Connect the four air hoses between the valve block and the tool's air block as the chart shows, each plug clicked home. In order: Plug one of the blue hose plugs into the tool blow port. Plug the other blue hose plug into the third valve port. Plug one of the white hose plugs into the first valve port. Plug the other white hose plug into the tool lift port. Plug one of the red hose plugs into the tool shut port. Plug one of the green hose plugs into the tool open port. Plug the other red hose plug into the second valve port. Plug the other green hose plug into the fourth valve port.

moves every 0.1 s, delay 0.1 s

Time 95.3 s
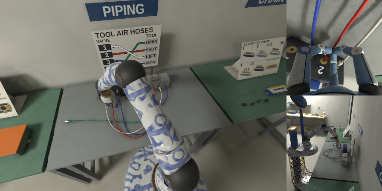C550 R443679387493595531402500479000t500485632i506502634m496500634e490564326

R498501510507500502500
R497499511
R498499512
R498500512
hold
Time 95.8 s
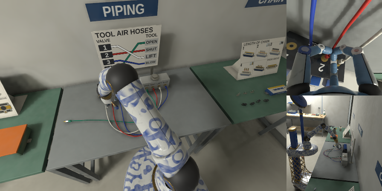C550 R442679390490591541402499479000t500485632i506502634m496500634e485564322

R499500508
hold
hold
R500499502
R501499497
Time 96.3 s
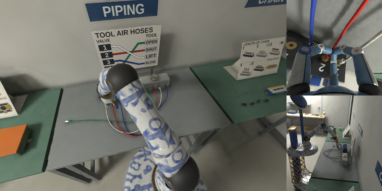C550 R441680390490591541402499479000t500485632i506502634m496500634e485564322

R502500496
R502501496
R501500497
hold
hold
hold
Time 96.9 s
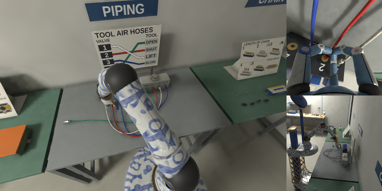C550 R442679388490590541402499478000t500485632i506501634m496500634e484562320

R500501499t500514490i478489479m521490479
R500501500t500507495i491497490m507498490
R500500500t500497499i507506497m491507497
R500500499t500494500i512509498m485510499
R500500497t500492501i514509500m484510501
R501499495i509505502m491506502
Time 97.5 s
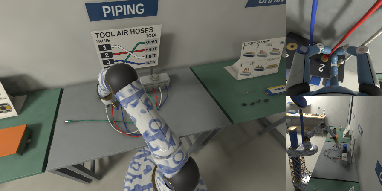C550 R442679388490591541402499478017t500481632i513508631m487507631e484563320

R502498492t500498501i503502501m497502501
R503496491t500501500
R502489491t500501500
R500481491499499500500
R491477486498493499500i500499500
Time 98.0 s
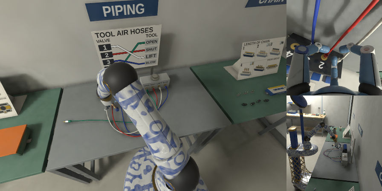C550 R443676384490590541402499478027t500478632i519511632m481511633e485560317

R482478481496485498500
R474486480495479497500
R472495482494475497500
R472500485493473497500
R474501486493473496500
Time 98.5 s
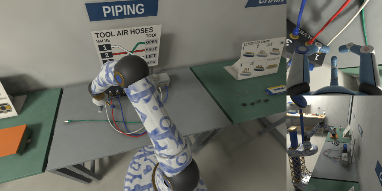C550 R431669374482594529415500447027t500478632i519510632m481511633e493556319

R475502487494473495500
R475503487495473495500
R475503487496473495500
R476504487496473495500
R475505486497473494500
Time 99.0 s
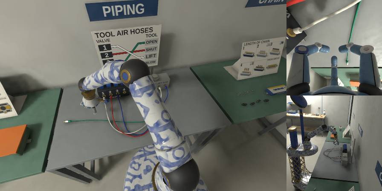C550 R418670366481598510451500413027t500478632i519510632m481511633e494566329

R474506487498474493500
R473507486499474493500
R473509485499475494500
R476511486500479495500
R478511488500483496500
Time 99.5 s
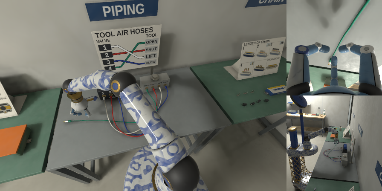C550 R404674359491600500496500400027t500478632i519510632m481511633e483580332

R482509490500489497500
R487507492501494499500
R493504496501498500500
hold
hold
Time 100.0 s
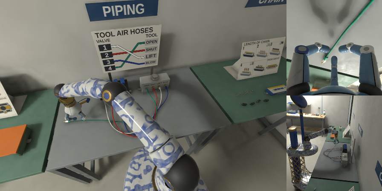C550 R398678355495600499511500401027t500478632i519510632m481511633e474589329

hold
B500503500
B500511500
B500518500
B500519500
B500513500
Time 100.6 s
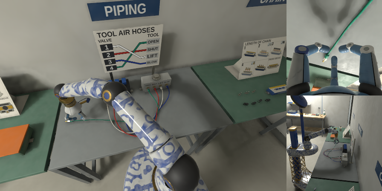C550 R398678355495600499510500401027t500478632i519510632m481511633e474589329

hold
R501499500
hold
hold
hold
